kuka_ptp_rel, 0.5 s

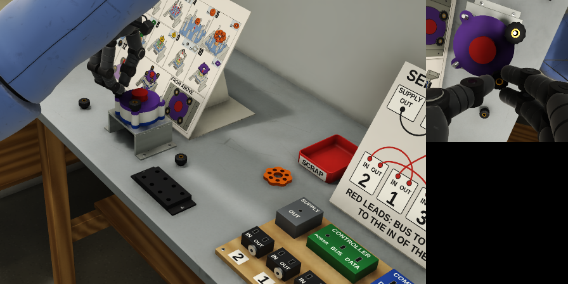R joints 128 19 -115 122 -61 24 4, 594 12 135, 0 1 -100, -99 -12 0, 6, tips 0 -14 176, 15 14 178, -15 14 178. Torso joints 546. Camera -159 -977 832, 60 57 -56, 71 -70 5

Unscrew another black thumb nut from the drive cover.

PTP_REL {A1 2.53, A2 -1.33, A3 -3.06, A4 0.10, A5 3.82, A6 1.07, A7 -48.70}
GRIP(0.0)
